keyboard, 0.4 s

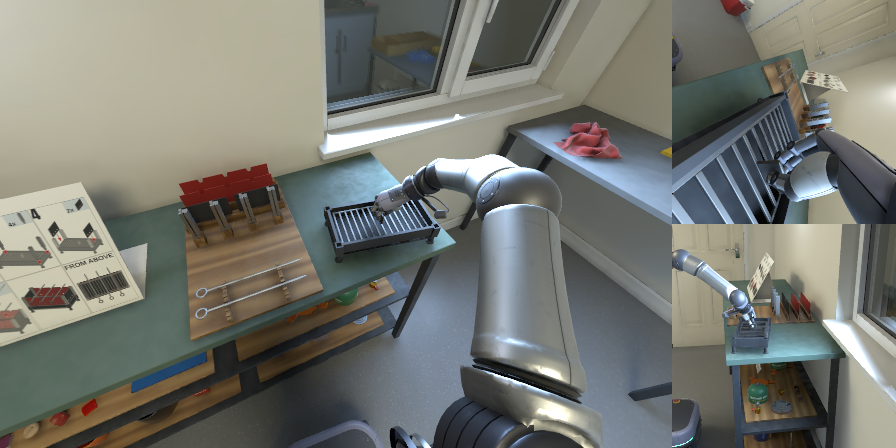R 126 543 523, -17 93 33, -96 -8 -28, 0, tips 13 32 104, 21 44 105, 5 44 105, -8 36 47. Base. Head -18 48. Camera 623, 0 74 67, 100 0 0

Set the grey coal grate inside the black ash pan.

> z7 thumb -2 -18 5 index 2 10 3 middle 1 9 3
